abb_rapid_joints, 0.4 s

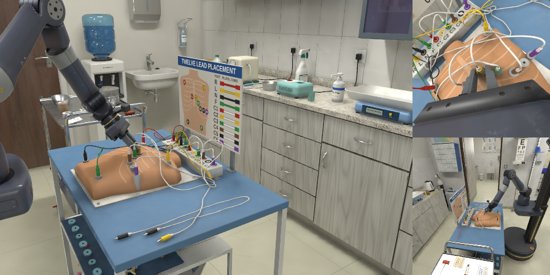R joints -33 55 92 -70 36 124, 547 166 114, 52 -32 -79, -53 -85 0, 21. Torso joints 577. Base. Camera 110 -986 563, 51 80 -32, 84 -54 -1
MoveAbsJ [-32.7,54.5,92.3,-69.5,36.3,124.0], vmax, fine, tool0;
g_MoveTo 20.6;
Set_torso [577.5];
Set_base [0.0,0.0,0.0];

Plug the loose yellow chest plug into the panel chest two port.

MoveAbsJ [-33.1,51.1,94.1,-69.3,36.8,123.3], vmax, fine, tool0;
Set_base [0.0,0.2,0.0];
